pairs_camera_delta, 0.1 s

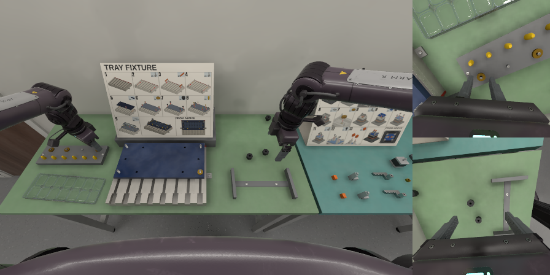R 259 27 639, 0 59 81, 0 81 -59, 110. L -486 39 740, 0 58 81, -87 -40 29, 36. Base. Head 0 54. Camera 670, 0 -58 -81

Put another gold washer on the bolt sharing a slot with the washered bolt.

R: position x=+0 y=+0 z=+0 rotation rx=+0.0 ry=-0.1 rz=+0.0 | L: position x=+0 y=+8 z=+11 rotation rx=+0.0 ry=+0.2 rz=+0.2 | base forward=+0 left=+0 turn_left=+0.0
